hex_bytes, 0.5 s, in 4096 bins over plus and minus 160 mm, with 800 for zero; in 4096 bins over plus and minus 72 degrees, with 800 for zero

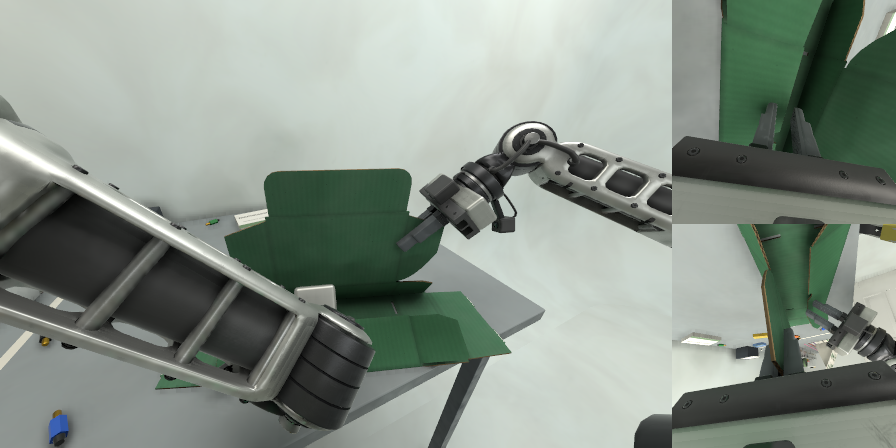R 116 195 326, -71 71 -3, 10 6 -99, 3. L -33 305 248, -11 70 71, -9 -72 69, 20. Base. Head -25 27. Camera 357, 0 45 90, 100 0 0

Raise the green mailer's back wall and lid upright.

7F569C7FB7DC802827FFF96C90861189C79285EEF8800800800800800
